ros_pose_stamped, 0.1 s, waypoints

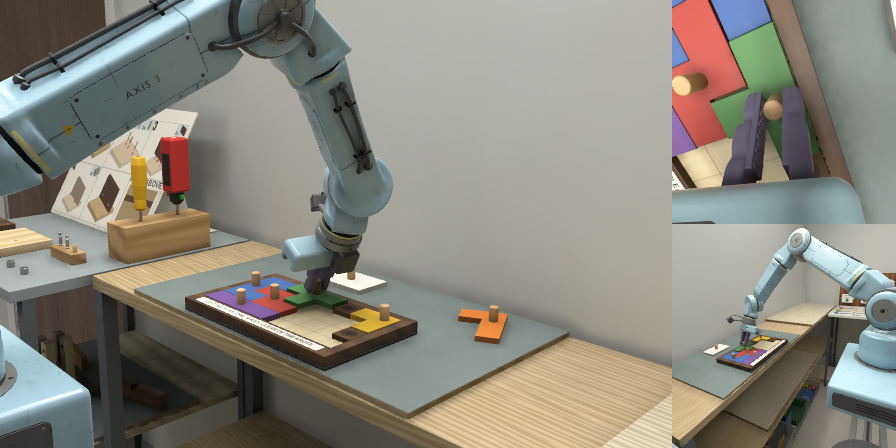R 629 49 52, 7 48 -88, 99 -16 0, 13. Base. Camera -116 -781 413, 66 71 -23, 73 -68 1
pose: {position: {x: 0.6290, y: 0.0489, z: 0.0522}, orientation: {x: -0.737, y: -0.628, z: -0.189, w: 0.163}}
gripper: {position: 0.0129}
base: {forward: 0.0000, left: 0.0000, turn_left: 0.000}

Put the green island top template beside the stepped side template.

pose: {position: {x: 0.6299, y: 0.0485, z: 0.0482}, orientation: {x: -0.736, y: -0.631, z: -0.185, w: 0.162}}
gripper: {position: 0.0104}
base: {forward: 0.0001, left: -0.0005, turn_left: 0.000}
